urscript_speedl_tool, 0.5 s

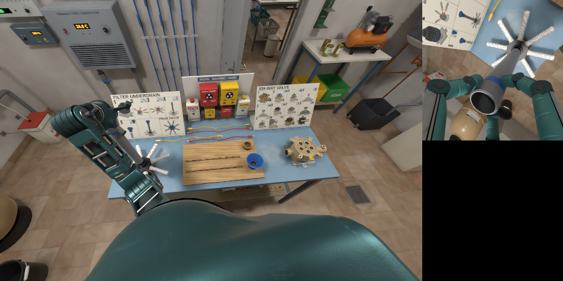R -387 470 381, -22 93 29, 7 31 -95, 34, tips 0 -25 151, 20 12 152, -24 14 152. Base. Head -26 55. Camera 1711, 0 82 57, 100 0 0

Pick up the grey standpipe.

speedl(in_tool([0.004, 0.008, 0.022, 0.01, 0.00, -0.02]), a=5)
rq_move(222)
set_thumb([0.000, 0.000, 0.002])
set_index([0.000, 0.000, 0.000])
set_middle([0.000, 0.000, 0.000])
set_base([0.000, 0.000, 0.000])
set_head([0.00, 0.00])
